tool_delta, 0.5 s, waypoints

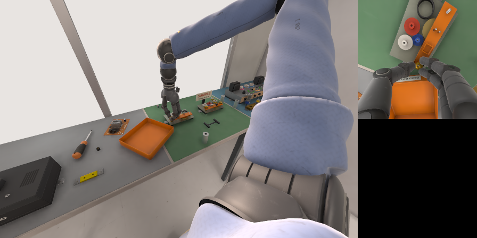R -48 424 590, 1 100 1, 78 0 -62, 8, tips 0 -16 176, 15 14 177, -15 14 177. Base. Head -40 37. Camera 486, 0 60 80, 100 0 0

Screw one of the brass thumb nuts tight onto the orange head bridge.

R503502501499500612492t500522490i500483493m500484493 B500500500 E500500
